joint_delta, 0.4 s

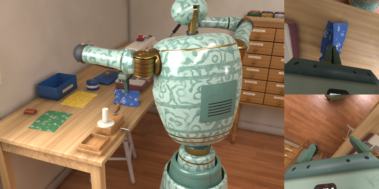R joints 120 52 -96 116 -114 112 -153, 464 -227 229, 0 0 -100, 1 100 0, 110. L joints 107 46 -109 117 106 -82 142, 473 179 80, 7 -7 -100, -72 69 -10, 3. Torso joints 223. Base. Camera -1081 774 804, 83 -37 -41, -41 -91 0

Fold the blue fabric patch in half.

R500501500501500499500500 L497593480590466493505503 B500500500
